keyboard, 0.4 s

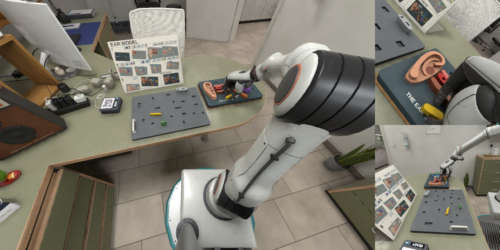R 261 543 591, -1 100 4, -56 -4 83, 14, tips 21 41 176, 21 92 178, 9 61 105, -14 57 94, -31 56 85. Camera 602, 0 83 56, 100 0 0

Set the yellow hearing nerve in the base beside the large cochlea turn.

> d1 f1 x11 thumb 0 4 0 index 2 -5 0
